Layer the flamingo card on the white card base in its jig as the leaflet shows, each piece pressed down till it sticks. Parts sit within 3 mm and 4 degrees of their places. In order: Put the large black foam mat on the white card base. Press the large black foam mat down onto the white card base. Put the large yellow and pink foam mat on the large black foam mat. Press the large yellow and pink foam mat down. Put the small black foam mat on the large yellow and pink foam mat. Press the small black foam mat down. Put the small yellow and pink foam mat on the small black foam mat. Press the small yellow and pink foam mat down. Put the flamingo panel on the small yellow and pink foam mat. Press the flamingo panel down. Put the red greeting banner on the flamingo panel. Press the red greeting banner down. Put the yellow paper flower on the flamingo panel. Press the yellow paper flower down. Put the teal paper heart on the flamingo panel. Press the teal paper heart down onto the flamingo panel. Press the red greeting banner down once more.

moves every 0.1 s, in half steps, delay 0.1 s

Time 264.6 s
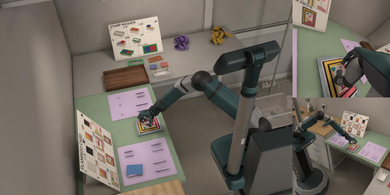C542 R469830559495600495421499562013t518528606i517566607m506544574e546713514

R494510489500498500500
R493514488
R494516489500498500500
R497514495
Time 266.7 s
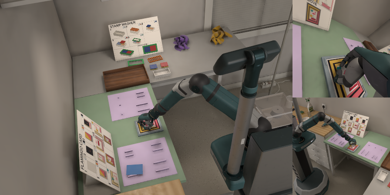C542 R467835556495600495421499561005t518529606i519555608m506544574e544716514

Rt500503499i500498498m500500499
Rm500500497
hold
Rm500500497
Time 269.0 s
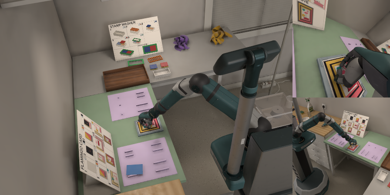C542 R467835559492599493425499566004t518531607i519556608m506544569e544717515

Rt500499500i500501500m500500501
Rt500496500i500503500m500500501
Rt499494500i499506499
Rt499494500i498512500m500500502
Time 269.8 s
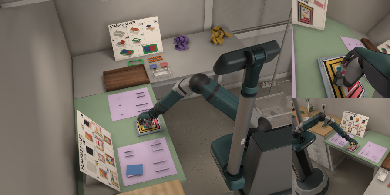C542 R467835559492599493425499566016t517525607i517568608m506544571e544717515

R502492499
R500492500m500500501
hold
hold
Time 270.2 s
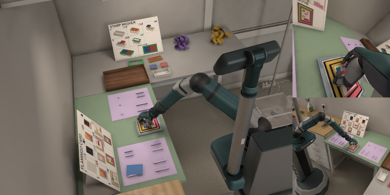C542 R467834559492599493425499566016t517525607i517569608m506544574e544716515

hold
R505492502
R509486504
R506488503
hold
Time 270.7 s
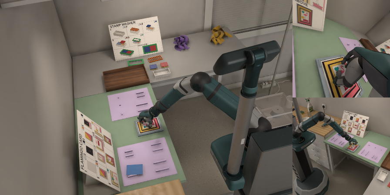C542 R468832559492599493425499566016t517525607i517569608m506544574e545715515

hold
R498504496500498500500
R496508493503496501500
R495512496
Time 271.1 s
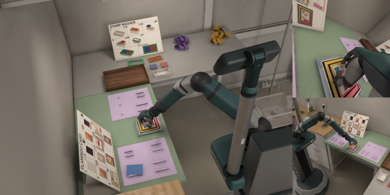C542 R468833559492599493424499565016t517525607i517569608m506544574e545715515

R499512498
R500510500
R500508500
hold
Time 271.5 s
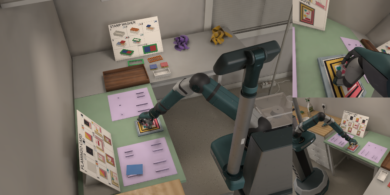C542 R467835558492599494424498565016t517525607i517569608m506544574e544716515

R500502500
hold
hold
Rt500505500i501494500
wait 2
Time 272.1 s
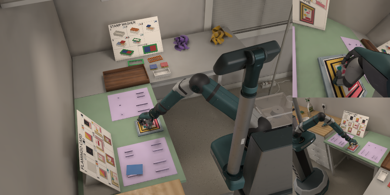C542 R467835558492599494424498565015t517526607i517568608m506544574e544717515

Ri501494500
Rt500501500i500494500
Rt500502500i500494500
Rt500503499i500494499
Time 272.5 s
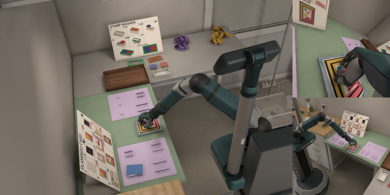C542 R467835558492599494424498565006t517531607i518560609m506544574e544717515

Rt500504499i501494499
Rt500502500i500497499
Rt501501499i501497498m500500499
Rm500500497
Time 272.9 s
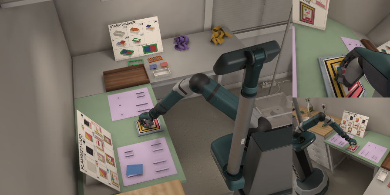C542 R467835558492599494424498565003t517532607i518556609m506544574e544717515

hold
Rm500500497
Rt500501499m500500497
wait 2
R500498500502498499500
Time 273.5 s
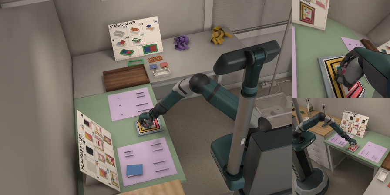C542 R467835558492599494424498565003t518532607i519557609m506544569e544717515

R500496500503494496500
R499496498504492495500
R497498499507490496500
R497500499
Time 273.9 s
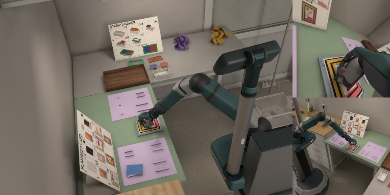C542 R467835558494600495421498562003t518532607i519557609m506544569e544717515

hold
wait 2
R500502500
R500502500498502501500
hold
